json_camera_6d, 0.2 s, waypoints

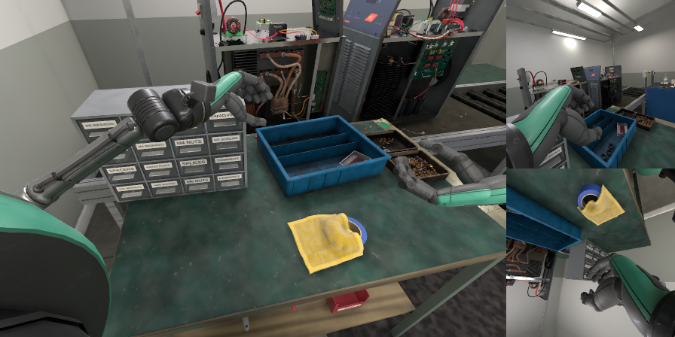R 299 -26 432, -45 -75 49, -50 66 55, 29, tips 15 25 124, 21 69 125, 4 69 125, -12 70 122, -28 72 109. L 21 -125 489, 74 29 60, -17 95 -25, 43, tips 15 -18 124, 21 -76 125, 4 -76 125, -12 -77 122, -27 -79 109. Camera 581, 0 -76 -65
{"right": {"position": [0.299, -0.026, 0.432], "rotation": [0.738, -0.006, 0.675, -0.501, 0.665, 0.554], "gripper": 0.029, "thumb": [0.015, 0.025, 0.124], "index": [0.021, 0.069, 0.125], "middle": [0.004, 0.069, 0.125], "ring": [-0.012, 0.070, 0.122], "little": [-0.028, 0.072, 0.109]}, "left": {"position": [0.021, -0.125, 0.489], "rotation": [0.647, -0.081, -0.758, -0.168, 0.955, -0.246], "gripper": 0.043, "thumb": [0.015, -0.018, 0.124], "index": [0.021, -0.076, 0.125], "middle": [0.004, -0.076, 0.125], "ring": [-0.012, -0.077, 0.122], "little": [-0.027, -0.079, 0.109]}}

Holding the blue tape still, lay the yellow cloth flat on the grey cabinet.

{"right": {"position": [0.300, -0.015, 0.453], "rotation": [0.711, 0.154, 0.686, -0.576, 0.686, 0.443], "gripper": 0.030, "thumb": [0.015, 0.025, 0.124], "index": [0.021, 0.070, 0.125], "middle": [0.004, 0.069, 0.125], "ring": [-0.012, 0.070, 0.122], "little": [-0.028, 0.071, 0.109]}, "left": {"position": [0.031, -0.100, 0.499], "rotation": [0.658, 0.009, -0.753, -0.278, 0.932, -0.231], "gripper": 0.044, "thumb": [0.015, -0.018, 0.124], "index": [0.021, -0.077, 0.125], "middle": [0.004, -0.076, 0.125], "ring": [-0.012, -0.077, 0.122], "little": [-0.027, -0.080, 0.109]}}
